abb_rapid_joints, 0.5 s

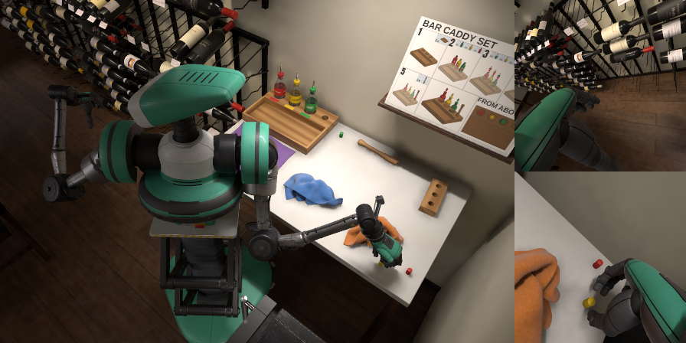R joints -27 -3 101 120 20 -87 32, -131 -632 49, 2 1 -100, -47 -88 -2, 30, tips 14 24 124, 24 69 125, 7 69 125, -10 40 66, -22 39 59. L joints -6 51 48 124 65 -95 3, 384 456 203, 0 0 -100, -100 0 0, 96, tips 15 12 123, 21 -106 124, 4 -106 125, -13 -107 122, -28 -104 102. Torso joints 236. Base. Camera -704 -238 1169, 64 3 -77, 3 -100 -1
T_ROB_R: MoveAbsJ [-27.2,-3.1,100.5,119.6,20.2,-87.0,32.2], vmax, fine, tool0;
T_ROB_R: g_MoveTo 29.7;
T_ROB_R: Set_thumb [14.5,24.1,124.0];
T_ROB_R: Set_index [24.1,68.8,125.0];
T_ROB_R: Set_middle [6.5,68.9,125.2];
T_ROB_R: Set_ring [-9.9,40.0,65.8];
T_ROB_R: Set_little [-21.7,39.3,59.3];
T_ROB_L: MoveAbsJ [-6.1,50.7,47.6,124.4,65.0,-95.3,2.9], vmax, fine, tool0;
T_ROB_L: g_MoveTo 96.0;
T_ROB_L: Set_thumb [15.0,12.0,123.1];
T_ROB_L: Set_index [21.1,-105.7,124.2];
T_ROB_L: Set_middle [4.0,-106.2,125.3];
T_ROB_L: Set_ring [-12.6,-106.9,121.5];
T_ROB_L: Set_little [-28.2,-104.4,102.2];
Set_torso [236.4];
Set_base [0.0,0.0,0.0];

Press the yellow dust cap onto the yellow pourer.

T_ROB_R: MoveAbsJ [-24.9,-3.0,100.8,118.9,18.2,-86.4,30.7], vmax, fine, tool0;
T_ROB_R: g_MoveTo 30.1;
T_ROB_R: Set_thumb [14.5,23.8,124.0];
T_ROB_R: Set_index [24.1,68.9,125.0];
T_ROB_R: Set_middle [6.5,69.0,125.3];
T_ROB_R: Set_ring [-9.9,40.0,65.9];
T_ROB_R: Set_little [-21.5,39.3,59.3];
T_ROB_L: MoveAbsJ [-6.2,50.7,47.5,124.4,64.9,-95.2,2.9], vmax, fine, tool0;
